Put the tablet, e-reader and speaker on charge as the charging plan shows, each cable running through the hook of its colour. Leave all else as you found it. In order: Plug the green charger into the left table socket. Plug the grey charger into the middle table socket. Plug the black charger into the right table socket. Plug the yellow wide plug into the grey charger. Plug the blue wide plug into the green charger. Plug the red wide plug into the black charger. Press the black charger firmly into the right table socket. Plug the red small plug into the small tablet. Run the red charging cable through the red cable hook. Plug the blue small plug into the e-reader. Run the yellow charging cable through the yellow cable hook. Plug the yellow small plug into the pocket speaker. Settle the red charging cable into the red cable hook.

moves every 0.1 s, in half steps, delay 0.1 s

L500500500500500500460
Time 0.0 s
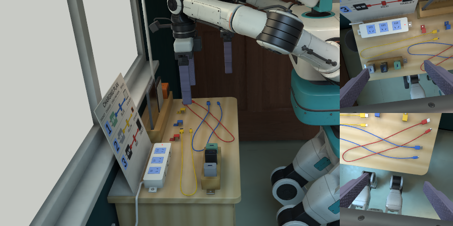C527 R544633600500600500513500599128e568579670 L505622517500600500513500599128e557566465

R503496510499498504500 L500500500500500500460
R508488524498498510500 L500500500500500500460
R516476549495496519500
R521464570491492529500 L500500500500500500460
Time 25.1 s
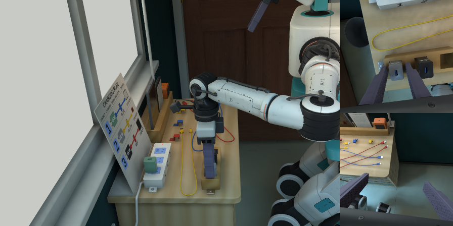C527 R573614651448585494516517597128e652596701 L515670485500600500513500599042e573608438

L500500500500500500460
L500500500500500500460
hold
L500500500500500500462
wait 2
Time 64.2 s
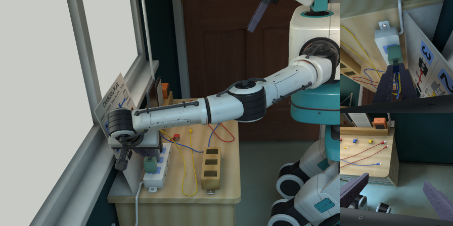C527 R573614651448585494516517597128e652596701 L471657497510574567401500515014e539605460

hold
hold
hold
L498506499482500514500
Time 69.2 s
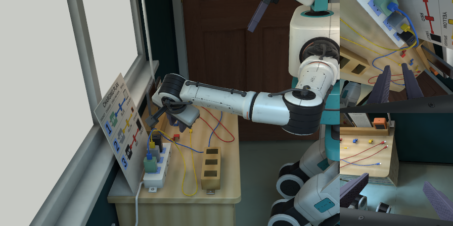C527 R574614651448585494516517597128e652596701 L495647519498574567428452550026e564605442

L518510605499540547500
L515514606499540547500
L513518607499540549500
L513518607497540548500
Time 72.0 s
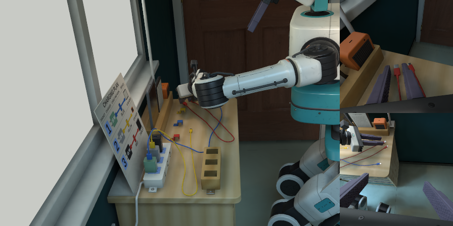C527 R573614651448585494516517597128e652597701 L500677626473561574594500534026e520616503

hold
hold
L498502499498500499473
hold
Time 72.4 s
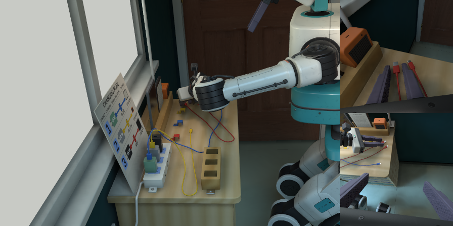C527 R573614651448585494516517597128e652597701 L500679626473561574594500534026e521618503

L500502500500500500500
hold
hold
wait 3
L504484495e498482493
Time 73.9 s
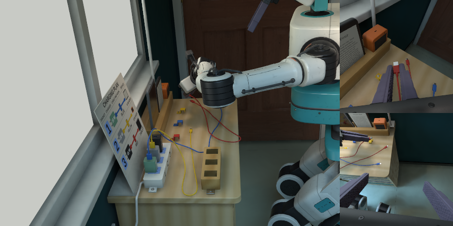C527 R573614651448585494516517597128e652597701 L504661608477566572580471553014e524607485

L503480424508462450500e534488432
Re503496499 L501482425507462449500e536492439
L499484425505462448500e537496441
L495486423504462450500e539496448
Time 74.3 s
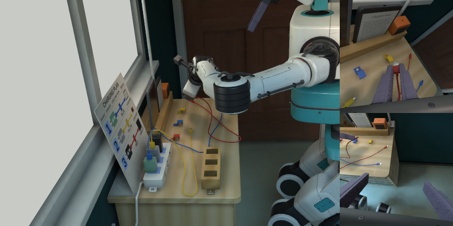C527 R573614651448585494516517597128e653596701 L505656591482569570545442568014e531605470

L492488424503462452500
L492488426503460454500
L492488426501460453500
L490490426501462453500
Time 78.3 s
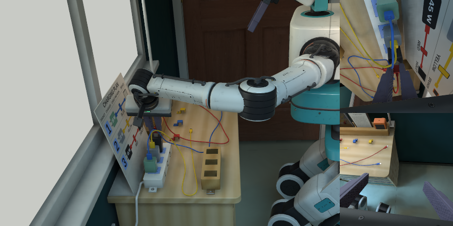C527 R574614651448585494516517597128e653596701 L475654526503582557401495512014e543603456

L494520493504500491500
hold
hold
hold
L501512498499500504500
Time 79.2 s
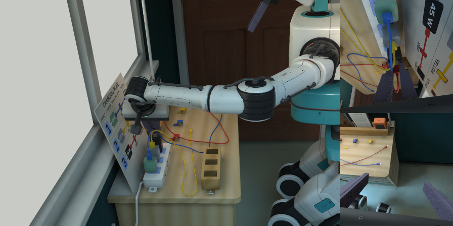C527 R574614651448585494516517597128e652596701 L475654526503578562401495512014e542603457

L506508500502500501500
L504508500508500497500
L501510498512500490500
L498512495516500487500
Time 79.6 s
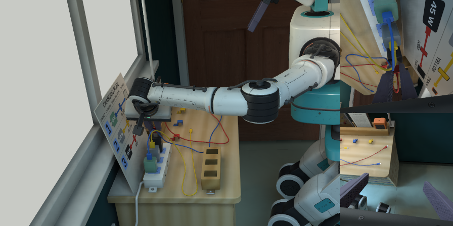C527 R574614651448585494516517597128e652596701 L475655526502576564401492512014e544604455

L498514495515502489500
L497516497507500492500
L497518497502500494500
hold
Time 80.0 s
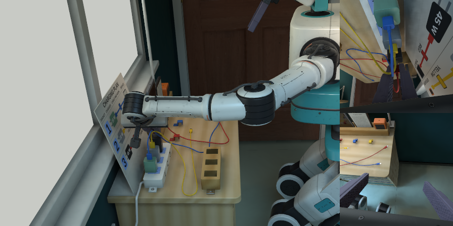C527 R574614651448585494516517597128e653596701 L475655525508568573401499512014e542606457

L500518496497500497500
hold
hold
L499512497503502499500
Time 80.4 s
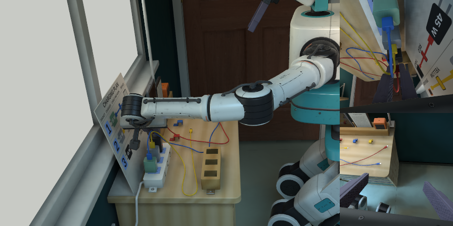C527 R574614651448585494516517597128e653596701 L474655525509567574401500512014e541607458

L501508498510502497500
L499506497511502498500
L497506497511500498500
L497508497508500497500
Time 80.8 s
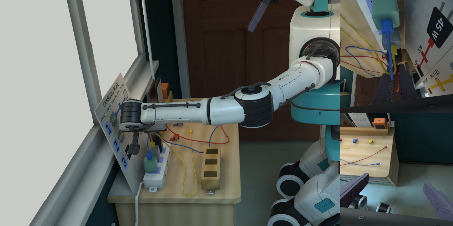C527 R574614651448585494516517597128e652596701 L474655525510561578401500513014e541608458

L499510497504500495500
L501510498497500501500
L503512499493500508500
L501514498494500504500
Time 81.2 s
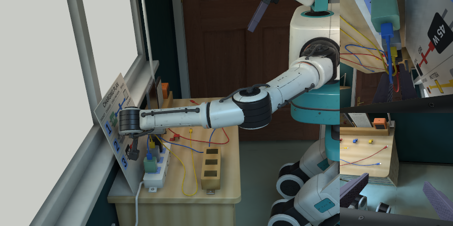C527 R574614651448585494516517597128e652596701 L474655525511558581401501513014e541609458

L497516497499500497500
L499518497498500495500
L499520497494500498500
L499520497494500500500
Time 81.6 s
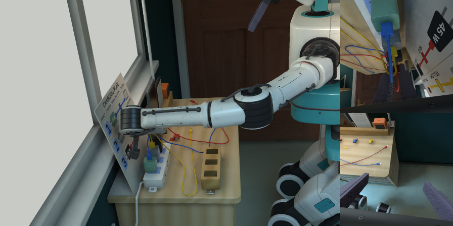C527 R574614651448585494516517597128e653596701 L474655525511558581401500513014e541609458

L499520497
hold
hold
L500524496501500498500
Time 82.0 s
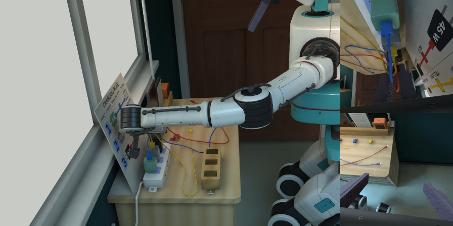C527 R574614651448585494516517597128e653596701 L474655525511559580401500513014e541609458

L498526495503500499500
L498530493501500498500
L498534493
hold
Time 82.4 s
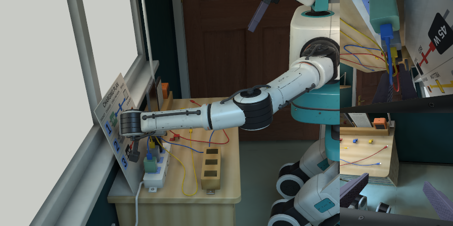C527 R574614651448585494516517597128e653596701 L474655525511554583401499513014e540610459

hold
hold
L500516494
L500498496490498498500
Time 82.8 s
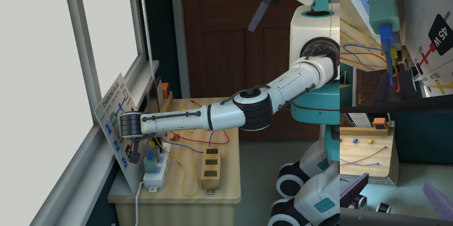C527 R574614651448585494516517597128e653596701 L474655525511554584401499514014e540610459

L501474498490498498500
L503454503489498500500
Re502500501 L507462509477496500500e507464494
L510478512462492498500
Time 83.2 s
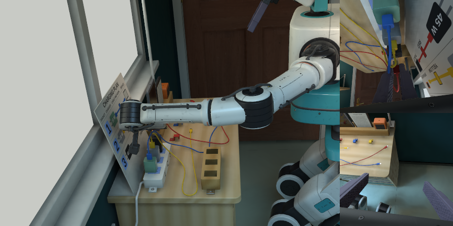C527 R573614651448585494516516597128e652596701 L475650525510560579401501512014e542607457

L514488514454490497500
L514492514452488497500
L515490512452488497500
L515490510449488498500
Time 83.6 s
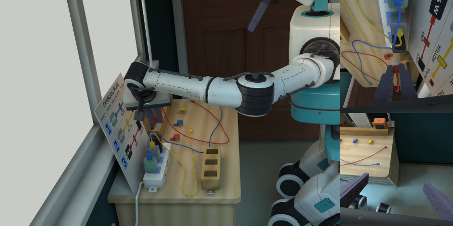C527 R573614651448585494516516597128e652596701 L477646528506582556400505503014e541599458

L515488510449488498500
L518488509450488496500
L518486509450488496500
L516484508449488498500e468452573
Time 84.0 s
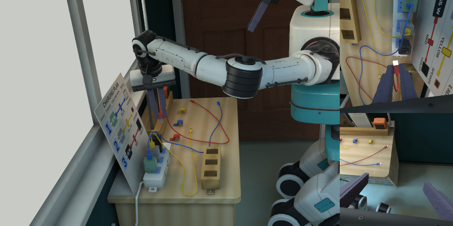C527 R573614651448585494516516597128e652596701 L481644530504598522401506492014e535591468

L516482508451488499500e473454575
L516484508456490498500e478462575
L512488507467492498500e485468563
L509492505479496499500e494472545
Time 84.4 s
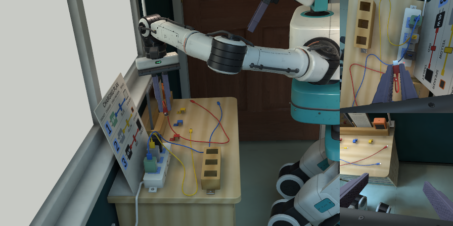C527 R573614651448585494516516597128e652596701 L485640532505599485402502481014e529581484

L504496501490498498500e500482522
hold
hold
hold
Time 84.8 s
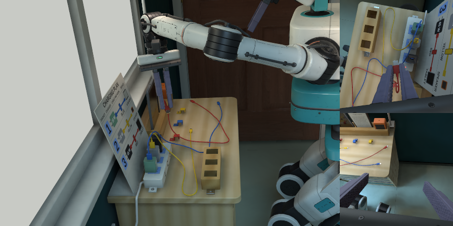C527 R573614651448585494516517597128e652596701 L486639532506597475402501479014e528577490

L496504500510504502500
L490506498520506503500
L483508494533510504500
L479510494543514506500
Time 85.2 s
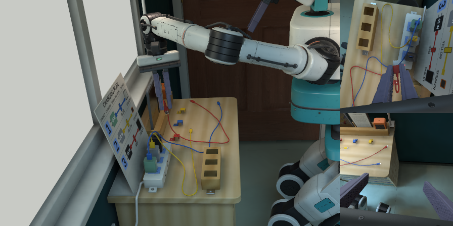C527 R573614651448585494516517597128e653596701 L485640532504598482402501481014e529579486

L479512494548514508500
L477512493549514506500
L476508495549516506500
L476506495549516506500
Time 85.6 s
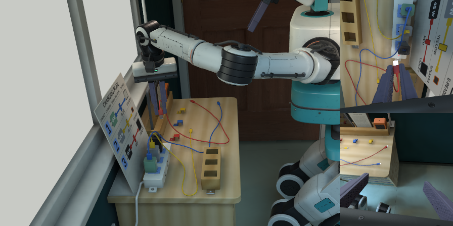C527 R574614651448585494516517597128e653596701 L480642531500599517400501493014e535587470

L479506494548516508500
L478506491550516508500
L478504491551516507500
L480504490547514505500
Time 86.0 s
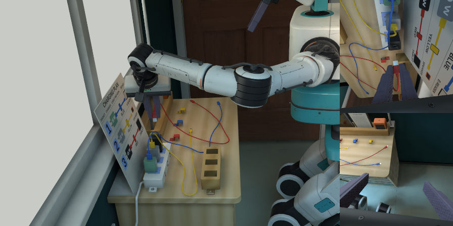C527 R573614651448585494516517597128e653596701 L475643530500585552400497505014e541597459

L485514490538512506500
L489526489528508504500
L497538490516504502500e501516498
L505542491508502497500e505510498
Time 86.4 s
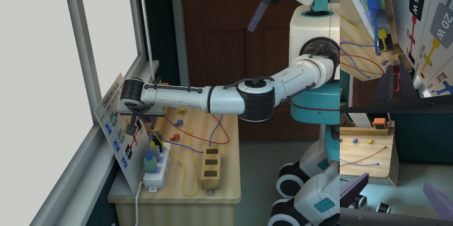C527 R573614651448585494516517597128e653596701 L471646527503566575401490512014e542604457

L510526495510500491500
L513510499513500488500
L515504499511502487500
L513502499511502487500
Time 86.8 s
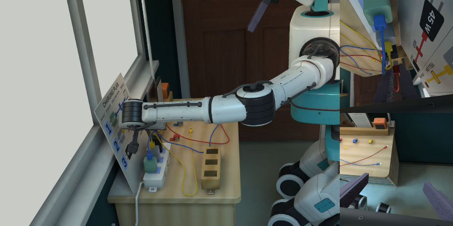C527 R573614651448585494516517597128e652596701 L473652526507559581401495512014e542607457

L508502501
hold
hold
hold
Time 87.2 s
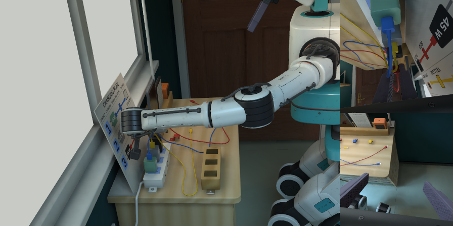C527 R573614651448585494516517597128e652596701 L475653526511554583401500513014e541608458

L498506499480500518500
L496512499462498533500
L496508499474498524500
L498510499
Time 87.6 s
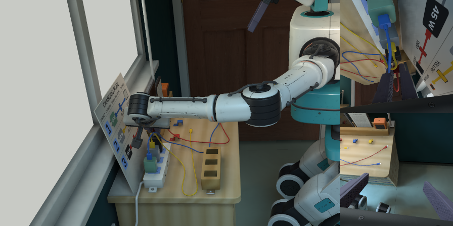C527 R574614651448585494516517597128e652596701 L475654526501568573402487513014e545605454

L499510502500500500500
L501506503
L503506503
L507506505
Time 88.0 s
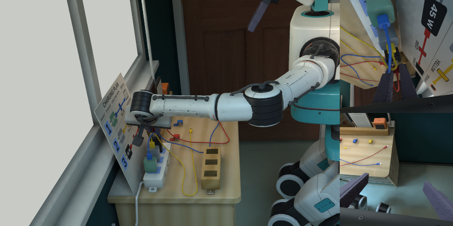C527 R574614651448585494516517597128e652596701 L474655526500569573402486513014e546605453

L510506502
L509506499
L503506497508500490500
L502506494516502480500
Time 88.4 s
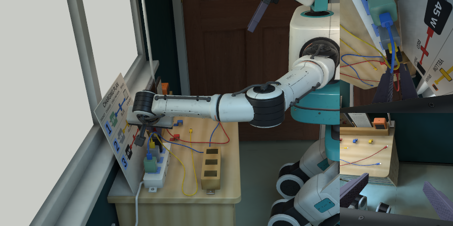C527 R573614651448585494516517597128e652596701 L475655527500568573402486513014e547605453

L498508495519502479500
L498508495517500483500
L498508495511500489500
hold
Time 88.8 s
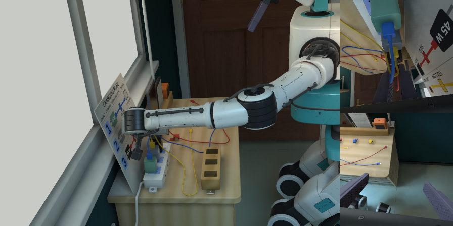C527 R574614651448585494516517597128e652596701 L475655526508556582401497512014e543608456

hold
hold
L499512497499500497500
L498516495501500496500
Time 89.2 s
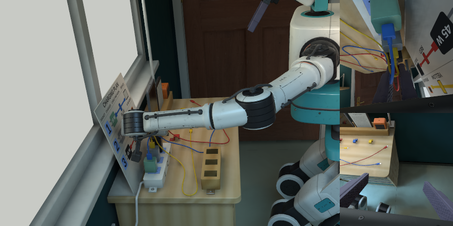C527 R574614651448585494516517597128e652596701 L475655526509555583401498512014e542609457

L498522493
L498528493497500497500
L498532493
L499538491
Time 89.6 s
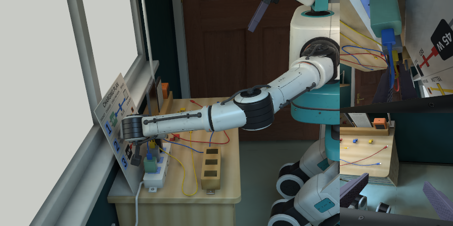C527 R574614651448585494516517597128e652596701 L474656525510552585401499512014e541610458

L498538493
hold
hold
L500528494492500499512
L500516494
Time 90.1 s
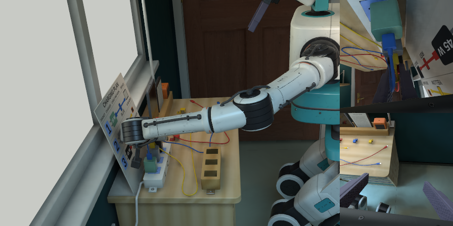C527 R574614651448585494516517597128e653596701 L474657525510552585401499512014e541611459

L500506496
L501504496
hold
L499502497
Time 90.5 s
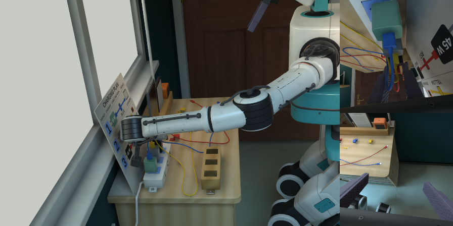C527 R573614651448585494516517597128e652596701 L474657525510554584401500512026e541610458

L499500497
L498484493493500502500
L499466487487500501500
L502446484482500502500
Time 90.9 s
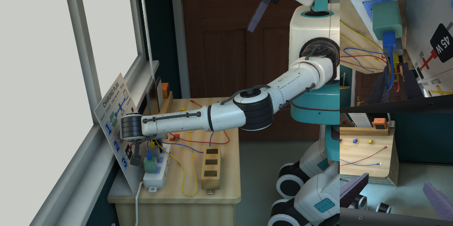C527 R573614651448585494516516597128e652596701 L474656524510556582401500512026e541609458

L507434481478500502500
L523428485475500503500
L543430493477500504497
L574452509487504506500
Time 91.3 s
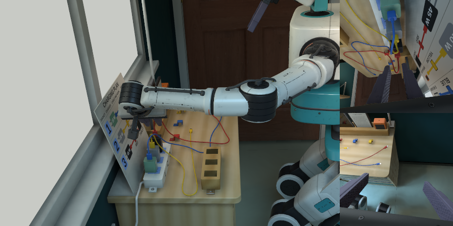C527 R573614651448585494516516597128e652596701 L476643520508569572401500512026e544603455

L593480525496510509500
L577502551502520524500
L551516575503532537500
L532524585502538546500
